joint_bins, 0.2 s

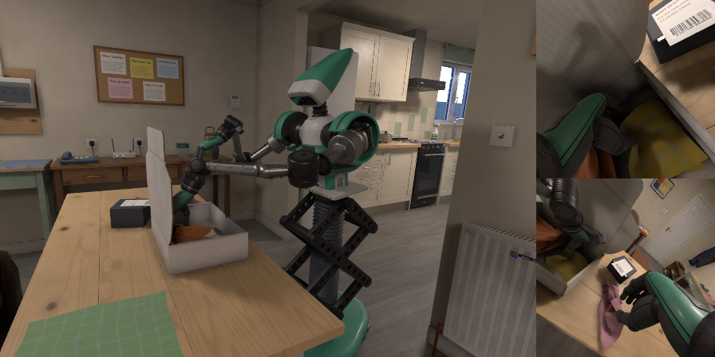R joints 45 37 -24 130 32 -100 38, 497 -159 990, 14 1 -99, 99 9 14, 19, tips 15 30 124, 21 64 125, 4 64 125, -13 64 122, -28 66 109. L joints 80 18 -77 64 50 -69 48, 660 62 828, -14 1 -99, -99 0 14, 28, tips 15 -25 125, 21 -68 125, 4 -68 125, -12 -68 122, -27 -70 109. Torso joints 220. Base. Camera 846 1006 1205, -47 -86 -21, -88 47 3

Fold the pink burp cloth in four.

128 128 128 128 128 128 128 51 128 128 128 128 128 128 128 128 128 128 128 128 128 128 128 129 127 128 127 128 128 127 73 128 128 128 128 128 128 128 128 128 128 128 128 128 128 128 128 128 128 128
